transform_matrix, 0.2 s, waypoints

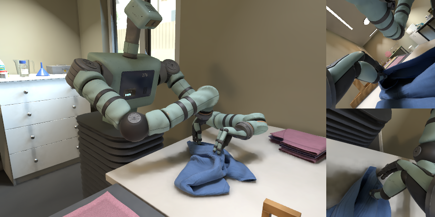R 421 70 36, 19 -17 -97, -72 65 -26, 40, tips 13 13 104, 18 65 105, 3 66 105. L 558 -22 72, -13 -69 -71, 12 70 -70, 0, tips 13 -35 104, 18 -41 105, 3 -37 105. Base. Camera 863 -608 366, -66 71 -23, 73 68 1
right matrix: -0.669 -0.718 0.191 0.421 -0.743 0.646 -0.173 0.070 0.001 -0.258 -0.966 0.036; gripper: 0.040; thumb: 0.013 0.013 0.104; index: 0.018 0.065 0.105; middle: 0.003 0.066 0.105
left matrix: -0.985 0.119 -0.126 0.558 0.173 0.700 -0.693 -0.022 0.006 -0.704 -0.710 0.072; gripper: 0.000; thumb: 0.013 -0.035 0.104; index: 0.018 -0.041 0.105; middle: 0.003 -0.037 0.105
base: 0.000 0.000 0.000

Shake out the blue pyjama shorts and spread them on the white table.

right matrix: -0.669 -0.718 0.192 0.420 -0.743 0.646 -0.173 0.068 0.000 -0.259 -0.966 0.028
left matrix: -0.985 0.119 -0.126 0.558 0.173 0.701 -0.692 -0.022 0.006 -0.703 -0.711 0.072; thumb: 0.017 -0.063 0.089; index: 0.015 -0.021 0.094; middle: 0.005 -0.028 0.099
